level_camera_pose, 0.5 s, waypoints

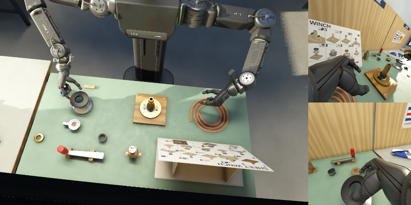R -345 912 455, 58 71 -41, -58 0 -81, 37, tips 13 5 105, 12 73 106, 5 37 62, -8 34 56, -18 33 50. L 265 869 421, -77 57 28, 34 1 94, 25, tips 13 -13 105, 13 -65 106, 6 -37 62, -8 -34 55, -18 -33 50. Camera 1819, 4 91 41, 100 -4 0
R414728364558571459442500419037t500500500i500500500m500500500r500500500l500500500 L566717355423557528534501594025t500500500i500500500m500500500r500500500l500500500

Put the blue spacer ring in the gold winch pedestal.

R384744389531571436410500456038l501500499 L566717355423557528534501594026t500501500
